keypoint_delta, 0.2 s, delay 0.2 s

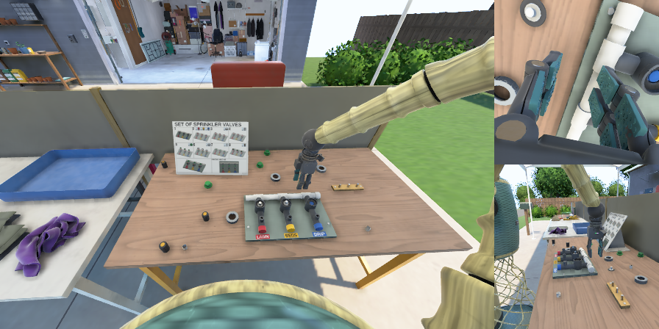R 256 578 541, -1 100 -1, 6 -1 -100, 45. Base. Head 0 41. Camera 665, 0 65 76, 100 0 0

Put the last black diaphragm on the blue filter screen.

R545526567502499501502499501 B500500500
